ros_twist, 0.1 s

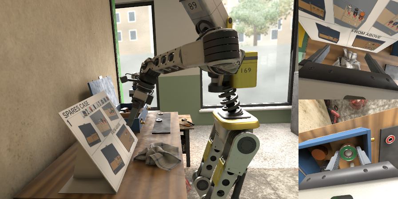R 488 -391 75, 0 0 -100, -100 5 0, 51. L 431 275 181, 42 -2 -91, -5 -100 0, 110. Base. Camera 310 1045 403, 7 -98 -19, -100 -5 -6

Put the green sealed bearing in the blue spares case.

right_twist: {linear: {x: -0.001, y: 0.004, z: -0.022}, angular: {x: 0.00, y: 0.00, z: 0.00}}
right_gripper: {position: 0.041}
left_twist: {linear: {x: 0.000, y: 0.000, z: 0.000}, angular: {x: 0.00, y: 0.00, z: 0.00}}
left_gripper: {position: 0.110}
cmd_vel: {linear: {x: 0.000, y: 0.000}, angular: {z: 0.00}}
